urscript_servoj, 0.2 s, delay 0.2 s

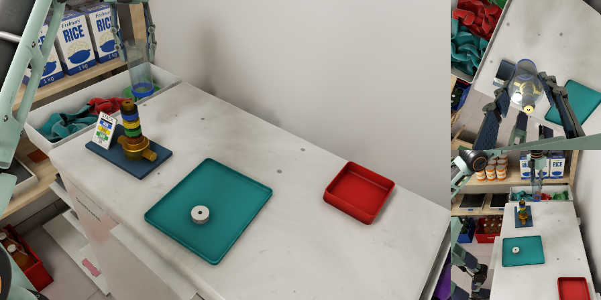R joints -26 50 24 50 -19 83 0, 543 383 248, -1 -1 -100, 72 -70 0, 54. Torso joints 411. Base. Camera 97 -269 605, 58 48 -66, 65 -76 3
servoj([-0.4612, 0.8776, 0.4272, 0.8794, -0.3315, 1.4536, -0.0076])
rq_move(155)
set_torso([0.411])
set_base([0.000, 0.000, 0.0000])

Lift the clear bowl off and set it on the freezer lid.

servoj([-0.5249, 1.0000, 0.2783, 0.8880, -0.2524, 1.2855, 0.8199])
rq_move(181)
